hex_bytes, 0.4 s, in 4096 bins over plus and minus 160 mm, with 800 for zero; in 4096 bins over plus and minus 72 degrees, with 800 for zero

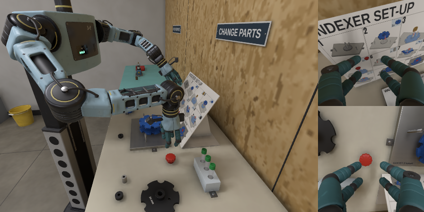R 38 417 539, 0 99 12, -22 -11 97, 35, tips 19 -26 130, 19 25 130, -19 25 130, -19 -25 130. L 106 304 933, 62 78 -11, -20 2 -98, 39, tips 19 27 131, 19 -28 131, -19 -27 131, -19 28 131. Base. Camera 1378, -1 44 90, 100 1 0

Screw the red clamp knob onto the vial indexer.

7F67DA93882D8127BD9FB80080080080080080080080080080080080080A7E68018008077F1A86800800800800800800800800800800800800800800800
